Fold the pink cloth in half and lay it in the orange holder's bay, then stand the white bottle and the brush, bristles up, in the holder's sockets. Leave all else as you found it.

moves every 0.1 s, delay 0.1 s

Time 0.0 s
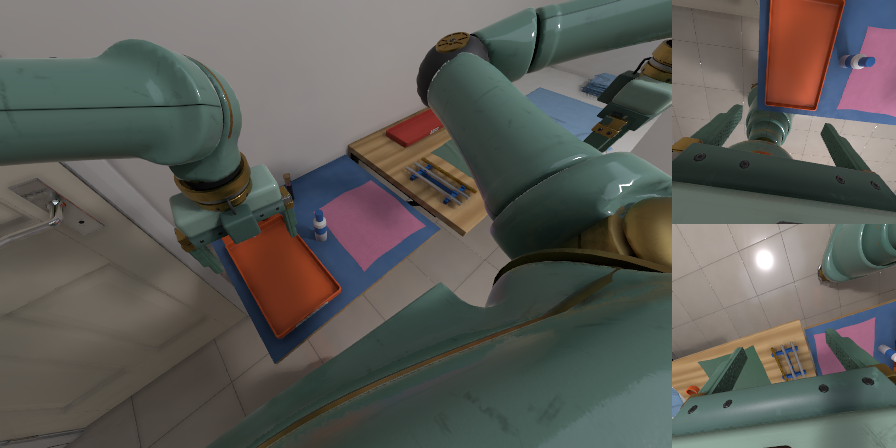C554 R615564329501600500414500449110e547535339 L475578294500600501586500552110e412514260

hold
R496500502500498500500 L499500500500501500500
R489502506500496500495 L498501502500502500495
R477505512500492500500 L497502505500504500500
R465507519500488499495 L495504508499506500495
R455509526501485499500 L494505511499508500500
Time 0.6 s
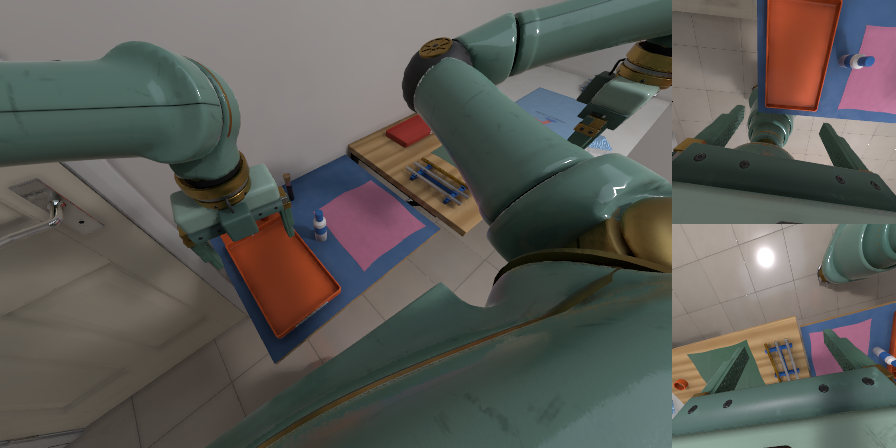C554 R608566333501600500419501441100e542536338 L474579296500600500588500548100e411515260

R449511530501482500495 L492506512500510500495
R446512530500481500500 L492506512500510500500
R445512531500480500496e455509476 L492506513500510500496
R444512532501480500500e460509475 L493506513500510501500
R445512531501481500495 L493506513500510501495
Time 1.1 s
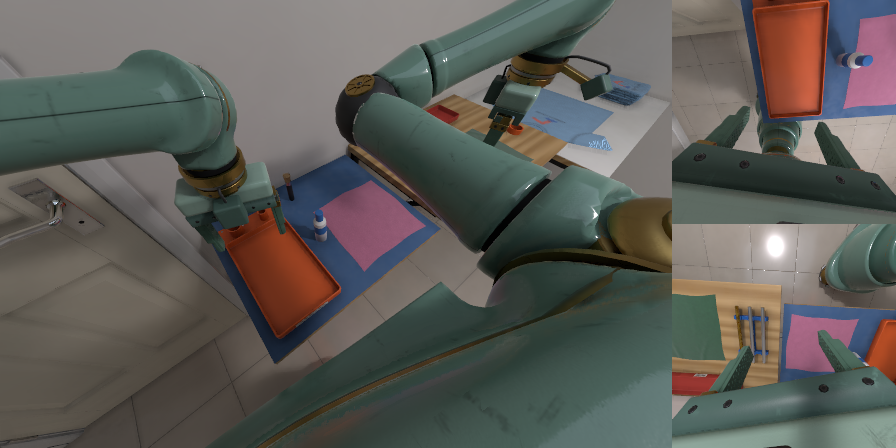C554 R581572350503600501443502418091e517543329 L470582303500600499595501531091e411521262

R445512531501481500500 L492506513499511500500
R445512532501481500495 L492506513499510500495
R445512532501480500500 L492506512500510500500
R444512532501480500495 L493506513500510500495
R445512530501480500500 L492507513500511501500
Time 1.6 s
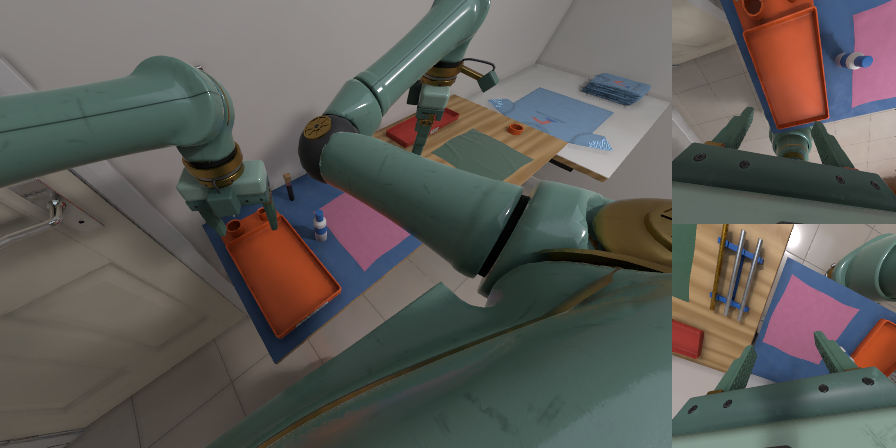C554 R551579367503600502476503403076e504550318 L466585310499600498599501513076e411526263

R445513526501479500492 L492508514500511501492
R444515520501476499500 L491509515499512500500
R443517513501473499492 L490511517499514500492
R442519506501469499500 L489514518499516500500
R440520501501467498491e494519484 L489516520499518500491
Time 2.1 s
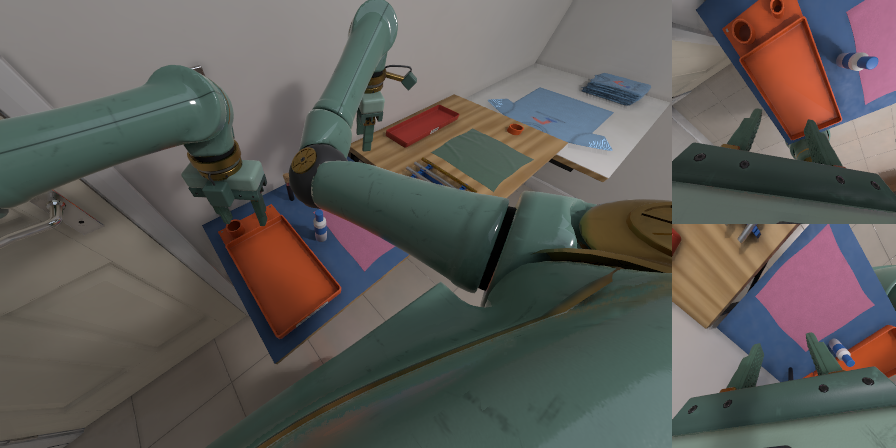C554 R521587378504600504520503402060e500558312 L461591319498600496599502489060e414533266

R441520498501467498500e499522487 L488516520499518500500
R441521498501466498492e501519491 L488517520499518500492
R444520498501467498500e505515497 L488516520500517500500
R448518498501470499500e510514503 L490514519500515500500
R460515499501476499500e512511507 L492511514500512500500
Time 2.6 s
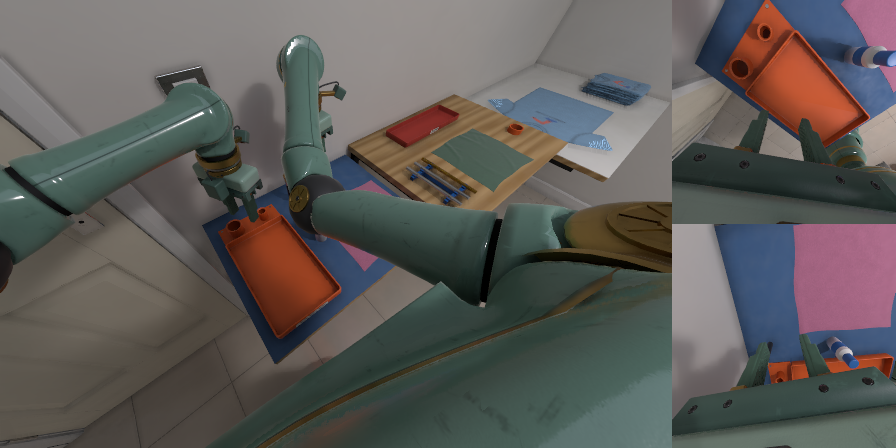C554 R490598378506600508573501431043e500567306 L454600330497600494591500458043e420544269

R474511499500484500500e509506508 L495508509500508500500
R486505500500491500500e506503506 L497503505500505500500
hold
L500500500
R501499500
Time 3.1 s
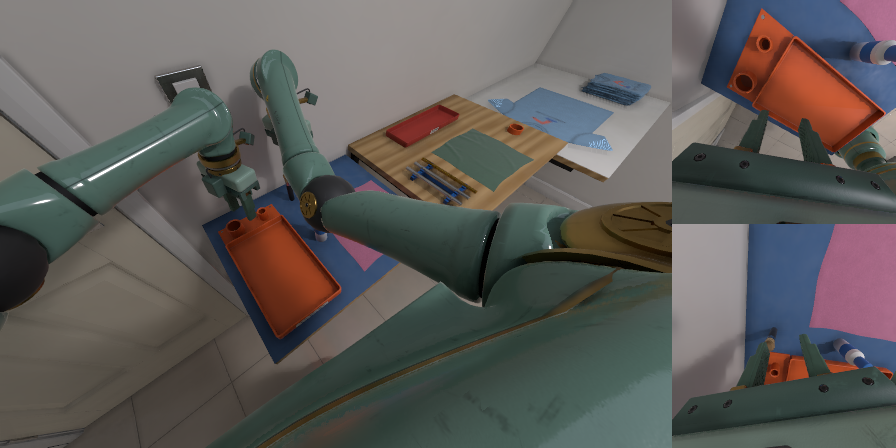C554 R479602377506599509586499448043e503569309 L452602333496600494585500448043e424547270

hold
hold
L501499499
R501498500
hold
L500499500
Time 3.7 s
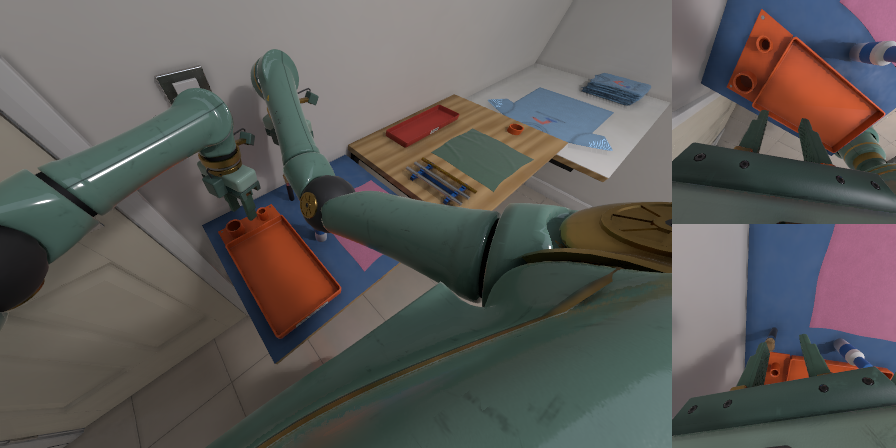C554 R479602377506599509585500448043e503569309 L452602333496600494585500448043e424547270

hold
hold
L501499499 B500500499
B499499490
B497499476
B495498460
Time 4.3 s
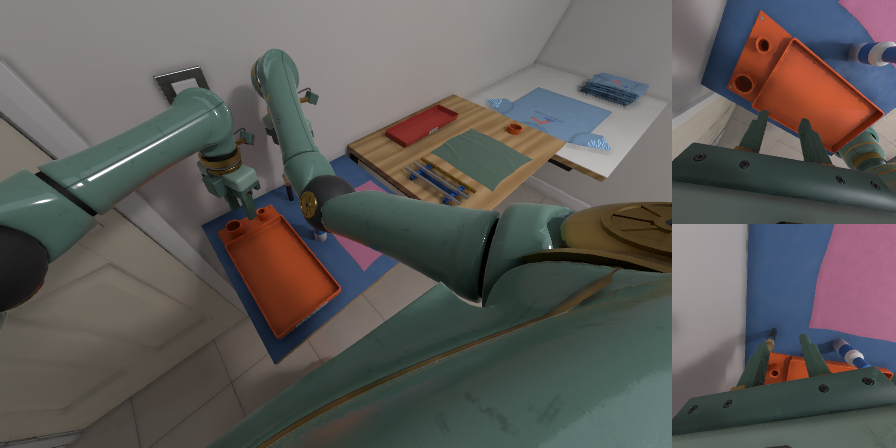C554 R480602378506599509585500448043e504569309 L453602333497600494586500448043e424547271

B493497447
B492497436
B492497431
B491497429
B491497434
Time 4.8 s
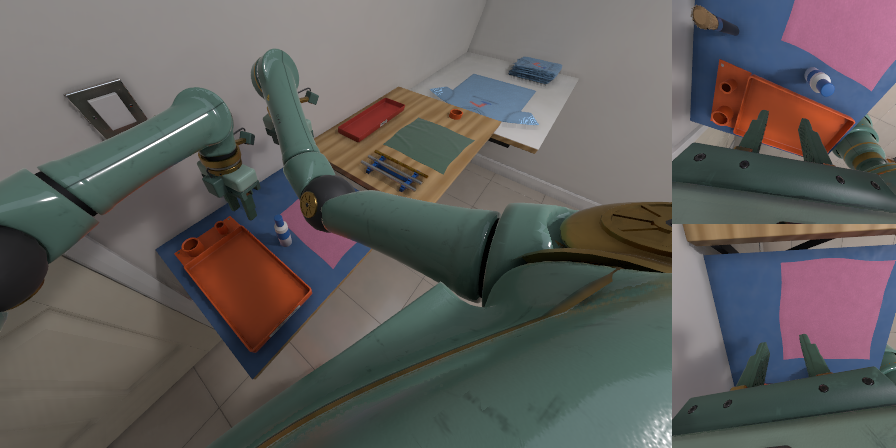C554 R479602378506599509585500448043e503569309 L452602333497600494585500448043e424547270

B492497440
B494498451
B496499466
B498499483
hold
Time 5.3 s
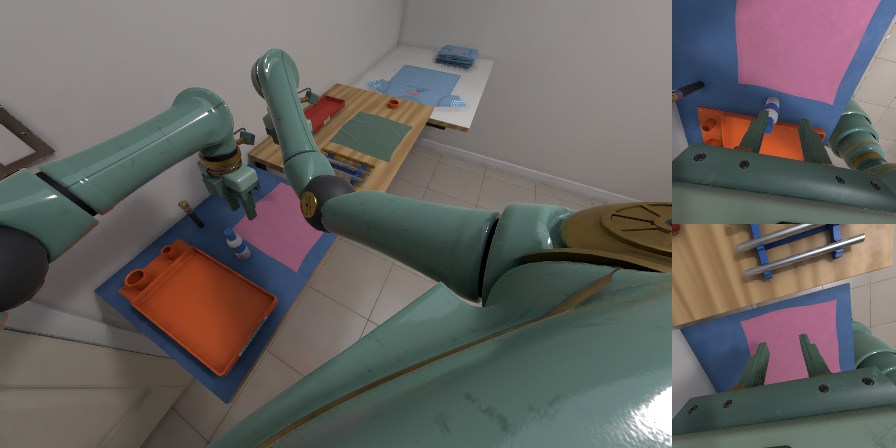C554 R479602378505599509585500448043e503569309 L452602333496600494586500448043e424547270

hold
R500505500 L500505500 B500500500
R501512500 L501512500
R501523500e508513501 L502523500
R501533500e511516501 L502532501
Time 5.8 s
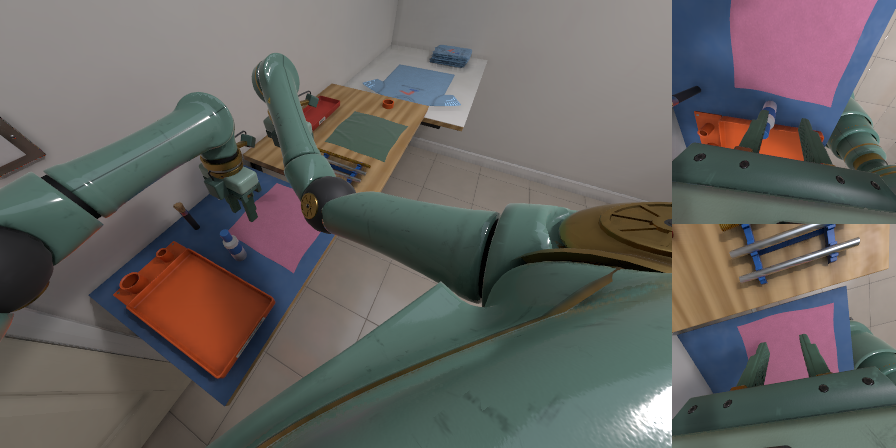C554 R479604378506599509585500448043e504570309 L452605333497600494586500448043e424548270

R502541501500501500500e510516499 L502540502
R501543501 L502542502500501500500
R501543501 L503542501
R501539501 L502538501
R501533500 L502533500
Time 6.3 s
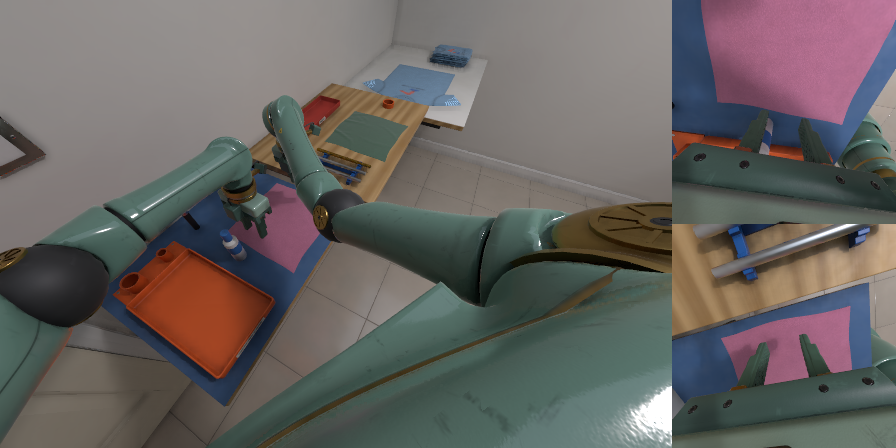C554 R480625378506599509585499447043e508577309 L453625334497600493585499448043e431559270

R501526500 L501526500
R500520500 L500520500
R500514500 L500515500
R500509499 L500510500
R501506499 L500506500
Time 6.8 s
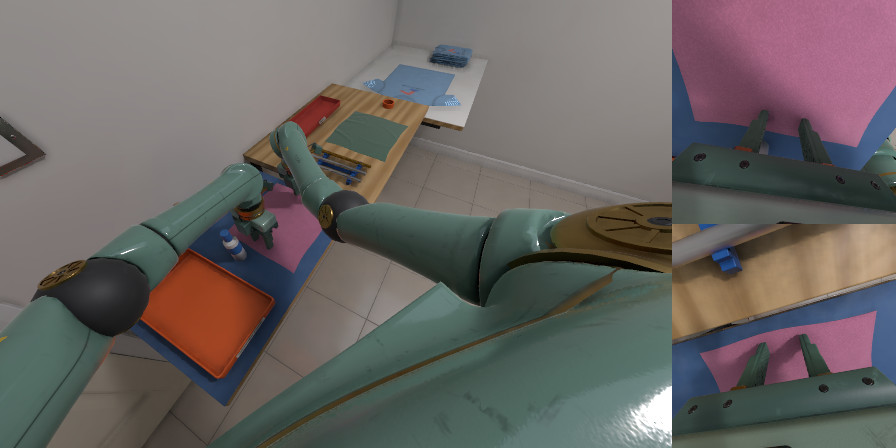C554 R480638378506599509585500447043e510578310 L454638335497600493585499448043e438566270

R500503500 L500504500501500500497
R500502501500500500497
R500502501500500500496
hold
hold
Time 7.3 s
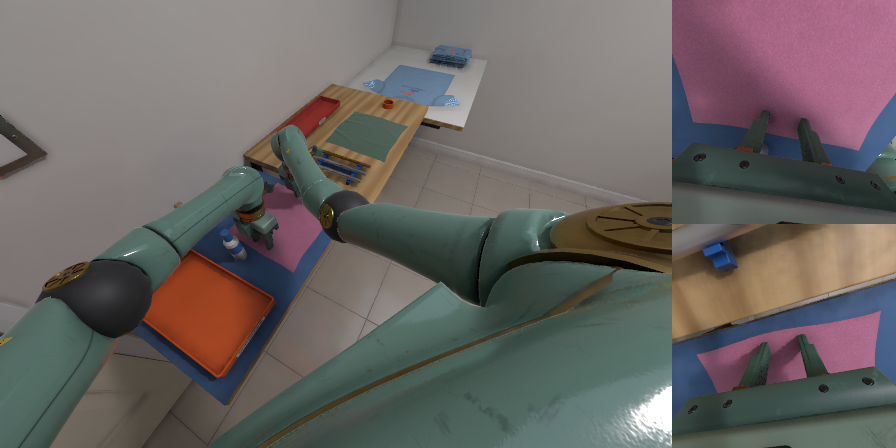C554 R480640379506599509585500447039e510578310 L454639335496600495585500448041e438566270

hold
R500502500500500500494 L500503500499500500492
R500502500500500500490 L500502500499500500490
R501502500500500500490 L501502499500500500490
R501502500500500500490 L501502499500500500490
R501502500500500500490 L500502499500500500490
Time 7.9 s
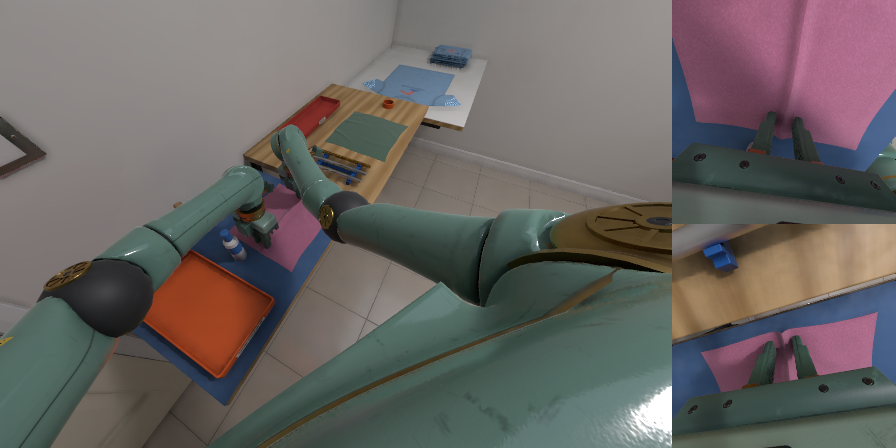C554 R480640379505599509585500447025e510579310 L454639335496600494585501448024e438566270

R500502500500500500490 L500502500499500500490
R500502500500500500492 L500502500499500500492
R500502500500500500494 L500502500500500500493
L500502499
L500502499
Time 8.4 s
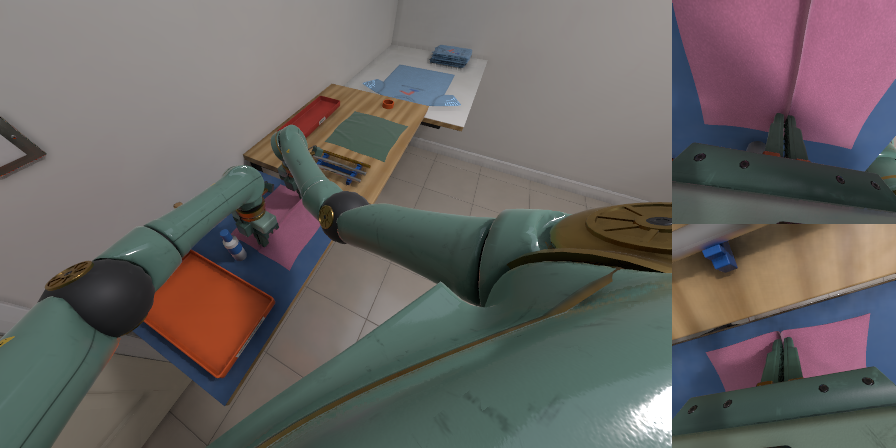C554 R480640379505599509585500447003e510579310 L454639335496600494585500447004e438566270

hold
hold
R500496500 L500497499
R500490500 L500490499
R500478500 L500479500500500500495
R500468499500499500500 L500469500500499500500
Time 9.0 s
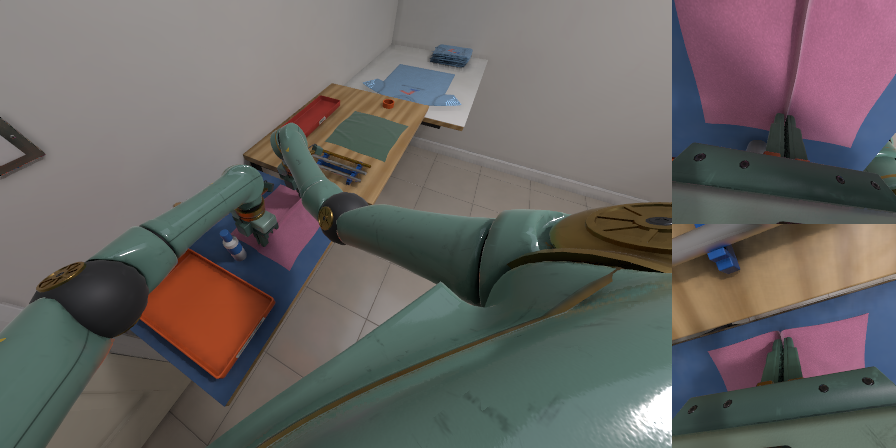C554 R480638378505599509585500447003e510579309 L454637335496600494585500448003e436566270

R500460500500498500500 L501462500501498500500
R500457501501497501500e502498504 L502459499502497500500e480477500
R498453503504495503500e504501503 L505454499506495499500
R497451504506491505500 L509451498510492498500
R495448505509488507500 L513449497515489497500
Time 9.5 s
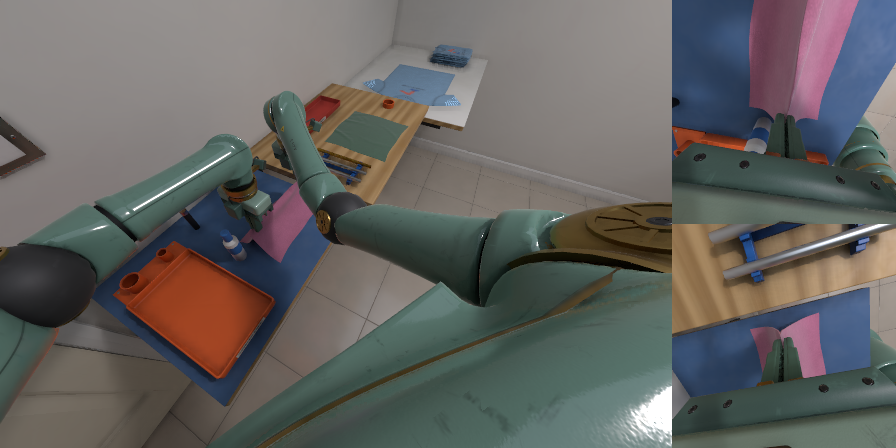C554 R480620379504599511587502450003e509578308 L455620335496600498587502450002e426556269

R493446506511486508500e504501504 L515447497518487496500
R493446506513485509500e507501507 L517445497520486495500
R493446506514485508500e504497506 L518445499520486494500
R493449505513486508500 L516449499519487494500
R494455504512488506500 L514456499516489494500
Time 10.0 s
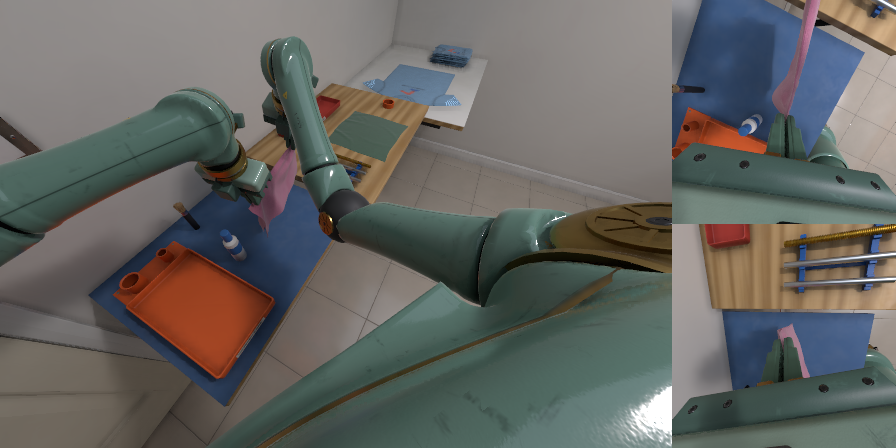C554 R476589382484594531594524478003e510578310 L463589334500595532596508475002e412542264

R496467503509492505500 L511467500512492495500
R498479502506495503500 L507479500508495497500
R499490501 L503489499
L501496499
R500499501501500500500
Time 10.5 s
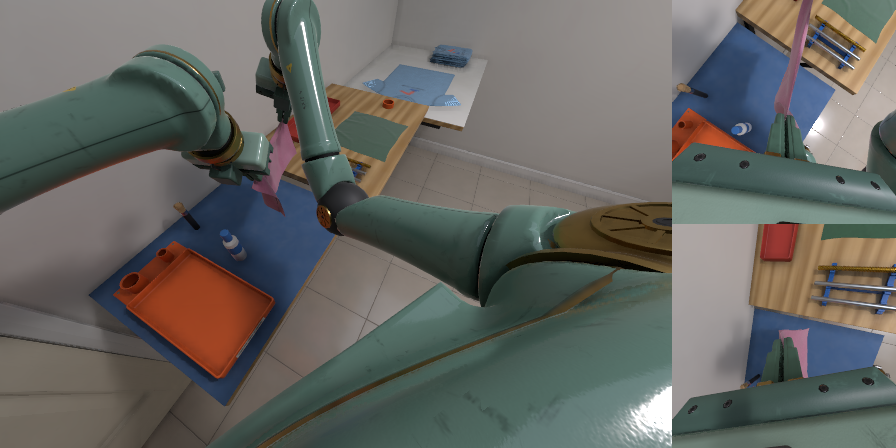C554 R474574383472587541594533495003e509575311 L468574333501587550599505489002e409535263

hold
hold
R501500499500500500500
hold
hold
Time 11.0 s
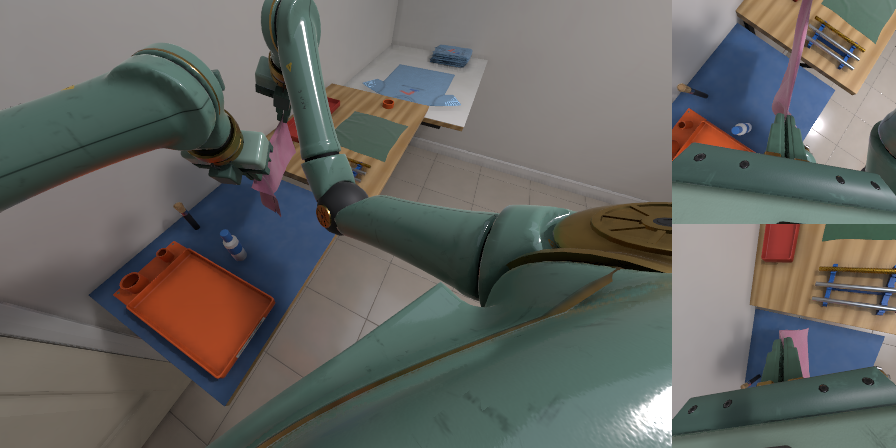C554 R474574383472587541594533495003e509575311 L468574333502587550599505489002e409535263

hold
B499498504
R500500500 B499494512
B498490522
B497486531
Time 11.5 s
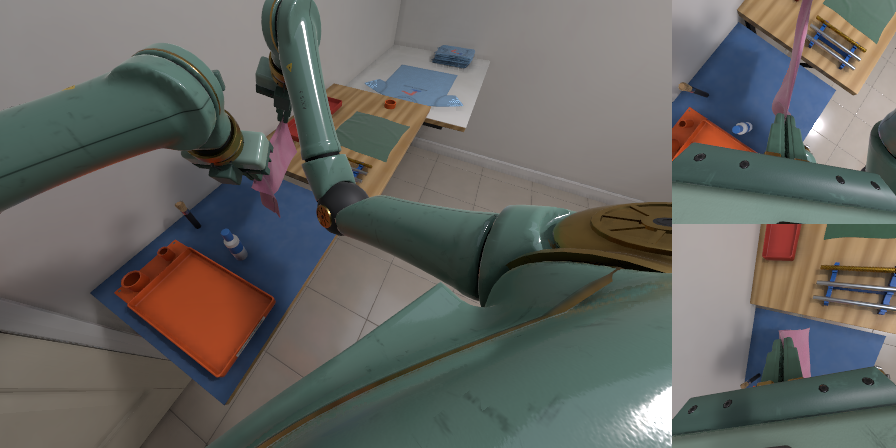C554 R474574383472587541594533495003e510575311 L468574333502587550599505489002e409535263

B496482539
B495479547
B494475554
B494472561
B494469568
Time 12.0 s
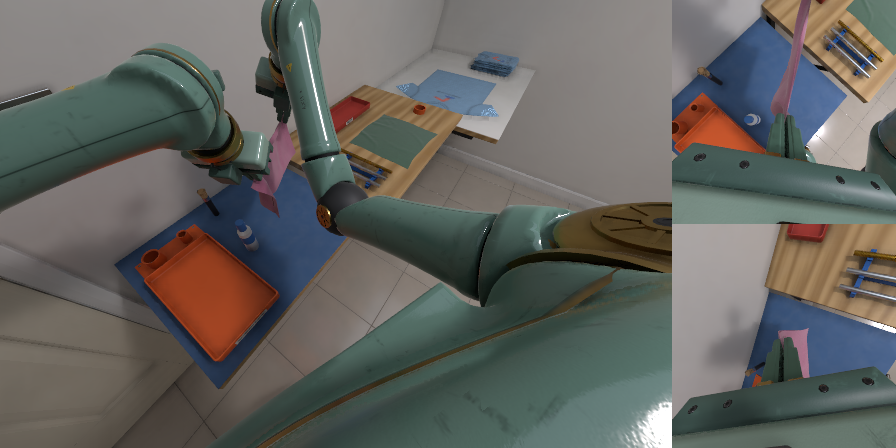C554 R474574383472587541594533495003e510575311 L468574333502587550599505489002e409535263

B494466572
B493464577
B493463580
B493462582
B493461585
